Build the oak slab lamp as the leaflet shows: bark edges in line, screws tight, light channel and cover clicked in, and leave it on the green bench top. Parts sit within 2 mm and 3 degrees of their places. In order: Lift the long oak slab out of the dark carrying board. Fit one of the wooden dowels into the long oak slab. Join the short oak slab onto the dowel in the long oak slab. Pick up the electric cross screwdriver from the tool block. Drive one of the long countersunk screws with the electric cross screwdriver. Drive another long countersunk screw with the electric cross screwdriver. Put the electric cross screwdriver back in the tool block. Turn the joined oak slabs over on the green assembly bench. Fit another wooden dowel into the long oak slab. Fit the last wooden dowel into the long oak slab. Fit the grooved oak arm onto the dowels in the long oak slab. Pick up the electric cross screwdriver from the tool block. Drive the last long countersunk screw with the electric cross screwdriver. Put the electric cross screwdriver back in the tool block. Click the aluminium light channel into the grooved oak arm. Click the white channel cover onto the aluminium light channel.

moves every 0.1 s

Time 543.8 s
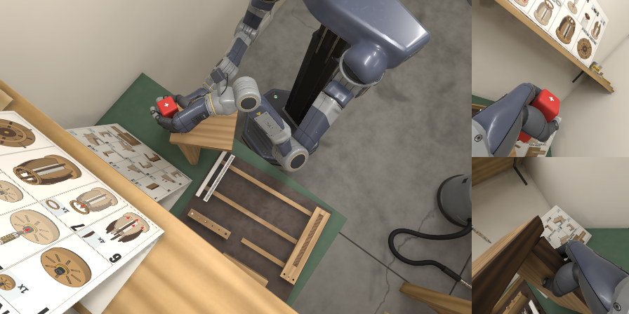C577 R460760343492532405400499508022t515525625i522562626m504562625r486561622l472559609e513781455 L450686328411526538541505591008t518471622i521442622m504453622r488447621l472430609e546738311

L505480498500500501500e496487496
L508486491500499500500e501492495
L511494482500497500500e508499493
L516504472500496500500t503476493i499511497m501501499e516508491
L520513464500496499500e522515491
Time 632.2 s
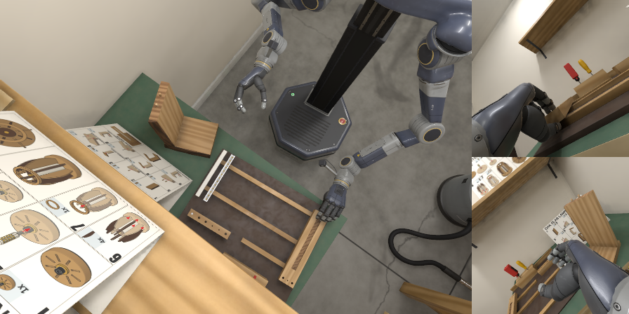C577 R516741352519524405402501481053t515513624i521580625m504581626r487580622l473583609e530762476 L584803266456549425525587542024t516479624i521440625m505439626r488443621l472445610e677766344

L500490498502500499500i498525488
L499485497
L498479497502500499500
L497473495503500499500
L497469493503500499500t503457481m500517492r501507497
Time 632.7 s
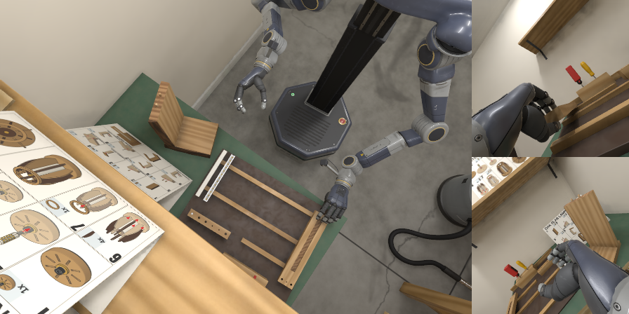C577 R516741352519524405402501481053t515513624i521580625m504581626r487580622l473583609e530762476 L582793264457551426526586544021t516477624i524441625m504440626r488442622l472445610e679765344

L496467492503500499500
L495466491502500499500
L494466489502500498500
L493467488503500498500
L492468486505500498500
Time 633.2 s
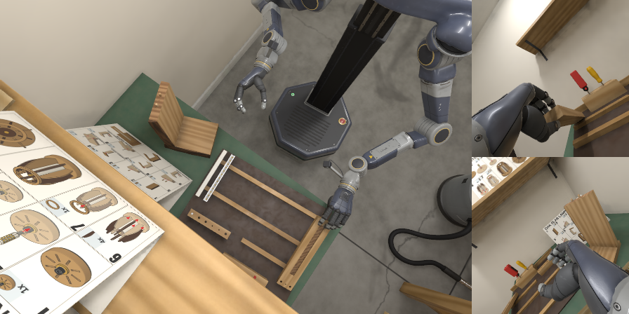C577 R516741352519524405402500481053t515513624i521580625m504581626r487580622l473583609e530762476 L579776258458556429529583549018t516475623i524442625m502442625r488444621l472445610e679763340

L491468485506500496500t503459482i496525487e495474471
L490469484508500495500e494462463
L489471482510500494500e491452461
L488473480512499493500e487444462
L487474479513500493500
